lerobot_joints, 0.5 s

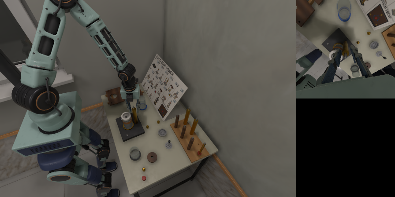R joints -51 41 -38 130 59 27 71, 371 109 169, 1 0 -100, 96 -26 1, 36. Torso joints 441. Base. Camera 357 -450 874, 12 66 -74, 97 -23 -4
{"j1.pos": -51.3, "j2.pos": 40.8, "j3.pos": -37.5, "j4.pos": 130.4, "j5.pos": 58.9, "j6.pos": 27.5, "j7.pos": 70.7, "grip.pos": 26, "t1.pos": 441.1, "forward.pos": 0.0, "left.pos": 0.0, "turn_left.pos": 0.0}

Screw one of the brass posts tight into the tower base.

{"j1.pos": -37.9, "j2.pos": 35.9, "j3.pos": -22.7, "j4.pos": 130.5, "j5.pos": 41.3, "j6.pos": 20.2, "j7.pos": 20.9, "grip.pos": 26, "t1.pos": 441.0, "forward.pos": 0.1, "left.pos": 0.0, "turn_left.pos": 0.0}
